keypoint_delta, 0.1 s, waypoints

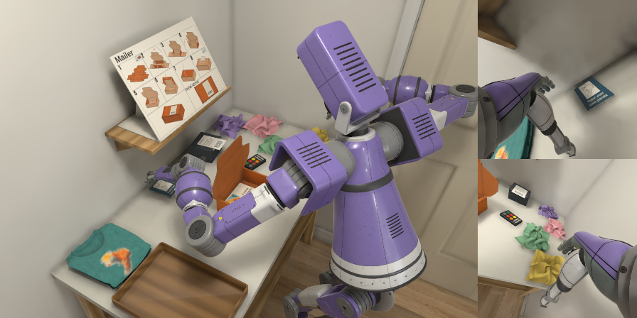R 438 876 1309, 1 100 0, -72 0 69, 96, tips 15 -13 123, 21 106 124, 4 106 125, -13 107 122. L -269 981 1008, -16 98 8, 88 18 -43, 96, tips 15 22 118, 21 -116 118, 4 -117 119, -12 -117 116. Base. Camera 1875, 0 64 77, 100 -1 0

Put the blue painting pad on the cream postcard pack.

R500500500500500500499501499t500501500i500499500m500501500 L494520534500501500500500500t500501499r500500500 B500500500
